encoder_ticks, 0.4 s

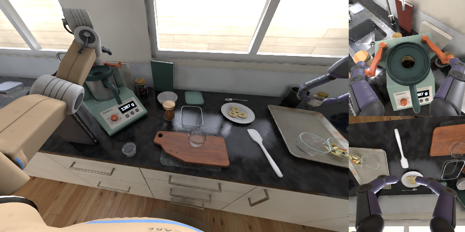R joints 138 22 -129 67 -84 40 35, 484 -321 344, 17 0 -98, 0 100 0, 34, tips 0 -26 130, 0 25 130. L joints 80 28 -28 53 40 -92 93, 604 589 370, 45 61 -65, 80 -60 0, 126, tips 0 96 131, 0 -96 133. Torso joints 585. Base. Head 14 43. Camera 99 22 560, 70 18 -69, 25 -97 0
3615,2301,583,2806,1089,2503,2442,34,0,-26,130,0,25,130,2961,2364,1728,2648,2506,1006,3112,126,0,96,131,0,-96,133,585,0,0,2048,2211,2538

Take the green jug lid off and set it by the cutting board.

3615,2300,583,2806,1089,2503,2442,35,0,-26,130,0,25,131,2949,2364,1734,2651,2508,1018,3111,126,0,96,131,0,-96,133,585,0,0,2048,2209,2538
